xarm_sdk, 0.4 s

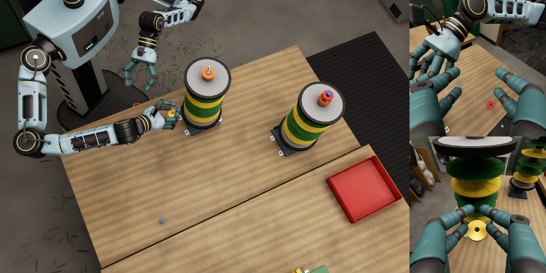R 522 -63 286, 26 86 -44, 96 -29 0, 7, tips 19 -13 129, 19 10 128, -19 21 131, -19 -24 131. L 378 -79 341, 32 -80 -50, -93 -37 -1, 53, tips 19 35 131, 19 -35 131, -19 -35 131, -19 35 131. Base. Camera 868 -558 1589, -14 34 -93, 82 57 8
right.set_servo_cartesian([521.5, -62.9, 286.3, -179.9, -63.8, 73.3])
right.set_gripper_position(54)
right.move_thumb(18.6, -13.0, 129.3)
right.move_index(18.6, 10.3, 128.1)
right.move_middle(-18.6, 21.2, 131.0)
right.move_ring(-18.6, -23.7, 131.0)
left.set_servo_cartesian([377.5, -78.5, 340.9, -179.2, -59.7, -69.2])
left.set_gripper_position(406)
left.move_thumb(18.6, 34.6, 131.0)
left.move_index(18.6, -34.9, 131.3)
left.move_middle(-18.6, -34.9, 131.0)
left.move_ring(-18.6, 35.1, 131.1)
base.move(0.0, 0.0, 0.0)

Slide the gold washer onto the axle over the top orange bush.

right.set_servo_cartesian([530.4, -35.1, 402.3, -179.6, -64.2, 75.3])
right.set_gripper_position(50)
right.move_thumb(18.6, -12.7, 129.2)
right.move_index(18.6, 10.4, 128.1)
right.move_middle(-18.6, 10.8, 127.7)
right.move_ring(-18.6, -14.2, 128.3)
left.set_servo_cartesian([340.9, -107.2, 232.6, -179.6, -59.9, -68.1])
left.set_gripper_position(403)
left.move_thumb(18.6, 34.2, 131.0)
left.move_index(18.6, -34.6, 131.3)
left.move_middle(-18.6, -35.0, 131.0)
left.move_ring(-18.6, 35.2, 131.1)
base.move(0.1, 0.0, 0.0)
